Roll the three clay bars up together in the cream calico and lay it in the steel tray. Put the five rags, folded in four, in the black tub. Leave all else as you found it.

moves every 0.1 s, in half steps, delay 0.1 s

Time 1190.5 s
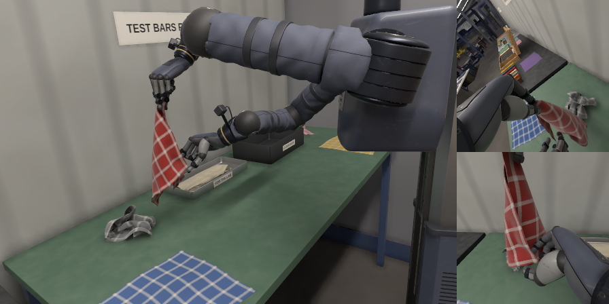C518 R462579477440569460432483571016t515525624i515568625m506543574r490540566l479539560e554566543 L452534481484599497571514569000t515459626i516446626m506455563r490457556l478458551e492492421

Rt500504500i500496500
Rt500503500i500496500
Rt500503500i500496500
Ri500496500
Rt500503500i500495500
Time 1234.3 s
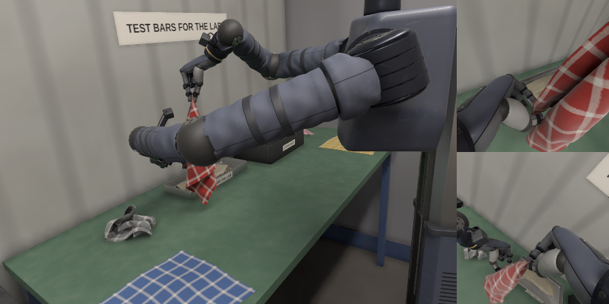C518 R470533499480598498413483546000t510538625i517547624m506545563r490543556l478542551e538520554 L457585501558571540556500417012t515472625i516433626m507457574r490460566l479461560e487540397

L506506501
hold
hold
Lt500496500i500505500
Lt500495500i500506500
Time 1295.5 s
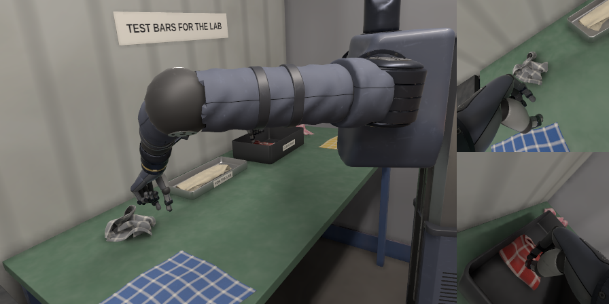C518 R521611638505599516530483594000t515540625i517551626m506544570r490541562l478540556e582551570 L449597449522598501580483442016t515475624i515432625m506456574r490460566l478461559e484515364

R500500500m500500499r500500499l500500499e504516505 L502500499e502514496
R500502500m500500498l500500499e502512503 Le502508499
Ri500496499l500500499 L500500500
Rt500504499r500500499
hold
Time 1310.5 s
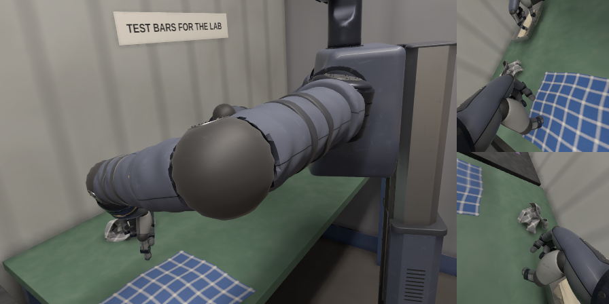C518 R469598489500600500403500475020t515522624i516571625m506543574r490540566l479539559e541571559 L451597401502600498508498400020t515478624i515429625m506456574r490460566l478461559e499525322

R512508409500482500500 L511510462501518502500
R513508410498482501500 L511510462501518502500
R516510411498484501500 L511512462501518502500
R519512411500486500500 L514514462500518500500
R520512413500486500500 L514514462500518500500
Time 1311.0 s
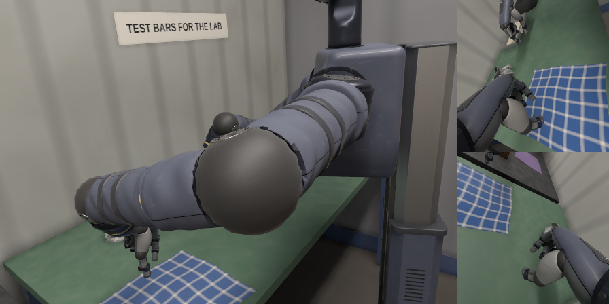C518 R473601465500600500409500459020t515522624i516571625m506543574r490540566l479539559e530576546 L454600390500600499491499400020t515478625i515429625m506456574r490460566l478461559e505527319

R521510414500488500500 L512512463500518500500
R522510419500490500500 L512514463500516500500
R523512420500490500500 L512514466500516500500
R526514421500490500500 L515514466500516500500
R528516421498492501500e484512442 L515516466500514500500
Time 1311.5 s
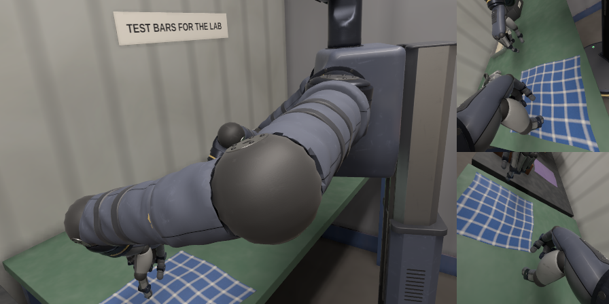C518 R478604442500600500413500450020t515522624i516571625m506543574r490540566l479539559e522581530 L457603380500600500475500403020t515478625i515429625m506456574r490460566l478461559e509528317

R532518419498494501500 L515520464500514500500
R535520416500494500500 L515522464500516500500
R538520417500494500500 L518524464499514498500
R539520418500494500500e488502437 L518526464499514498500
R538522421e480488443 L518524467500514500500
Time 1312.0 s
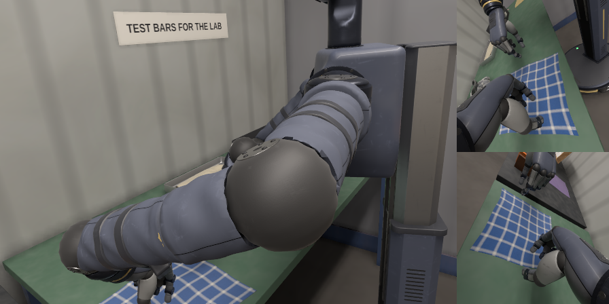C518 R488610420500600500417500445020t515522624i516571625m506543574r490540566l479539559e519585512 L462609370500600500462500407020t515478625i515429625m506456574r490460566l478461559e512529315

R535522426498496501500e488494444 L514524469500512500500
R532520433497496500500 L513522470500512500500
R530518440499496498500 L514520475500510500500
R524514452500496500500e518514454 L512516479500508500500
R518510464e516514465 L509512486500506500500
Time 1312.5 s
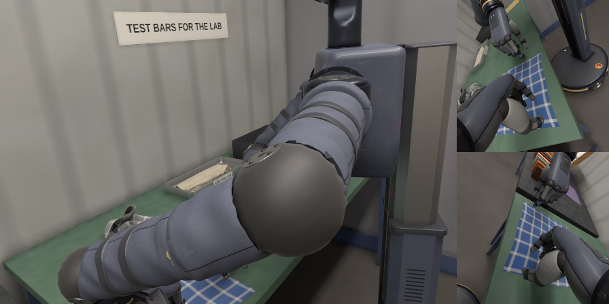C518 R496615401500600500419500442020t515522624i516571625m506543574r490540566l479539559e517585496 L466615362500600500452500412020t515478625i515429625m506456574r490460566l478461559e513530315

R511504482 L505506494
hold
L498498501
R500500500
hold
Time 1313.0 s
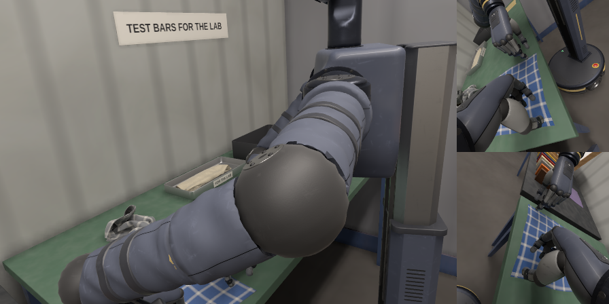C518 R498616398500600500419500441020t515522624i516571625m506543574r490540566l479539559e519587491 L466616361500600501451500413020t515478625i515429625m506456574r490460566l478461559e513530314

hold
R500510500 L500510500
R498522501 L500522503
R497530502 L498530504499502498500
R497532502 L496530505
R497530502 L498528504
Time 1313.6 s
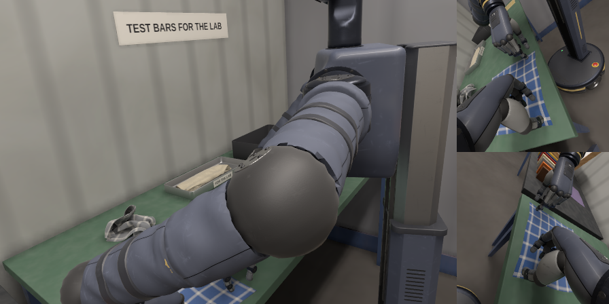C518 R498620397500600500419500441020t515522624i516571625m506543574r490540566l479539559e520588492 L466620361500600500450500413020t515478625i515429625m506456574r490460566l478461559e511531316

R498524501 L500526503
R498518501 L503520500
R500514500 L501514502
R500510500 L500508500
R500506500 L500508500e494496502
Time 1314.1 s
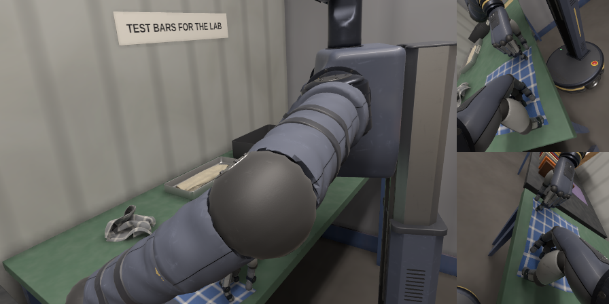C518 R497626398500600500419500441020t515522624i516571625m506543574r490540566l479539559e522590493 L466626362501600500450500413020t515478625i515429625m506456574r490460566l478461559e507532317

Le497496502
Rt500503500i500496500 Lt501494500i500503500
Rt500504500i500495500 Lt500494500i499504500
Lt500494500
Rt500504500i500494500 Lt500494500i500505500
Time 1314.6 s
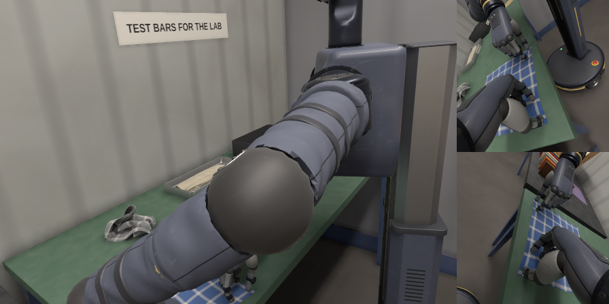C518 R497626398499600499419499441018t515525624i515571626m506543574r490540566l479539559e522589493 L466626362500600500450500413017t515476625i515430625m506456574r490460566l478461559e507532318

Rt500503500i500493499 Li500505500
R498508501t500503500i500492499 L499508498t501495500i501506500
Rt500503500i500497499 L499508498498500501500t500495500i500502500
Rt499503500 Lt500495500
Rt499503500 Lt500495500
